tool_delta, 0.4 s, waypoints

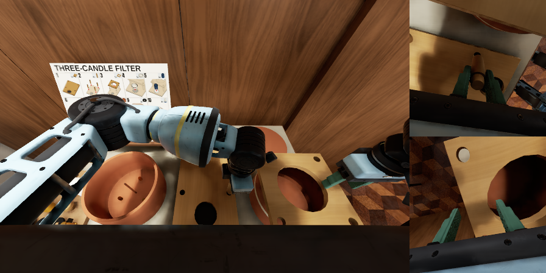R 378 377 137, 1 100 0, -100 1 1, 65. L 95 447 165, 2 100 1, 3 1 -100, 26. Base. Head 0 51. Camera 558, 0 78 63, 100 0 0

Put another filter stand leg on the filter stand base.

R500500500 L500497514500500500489 B500500500
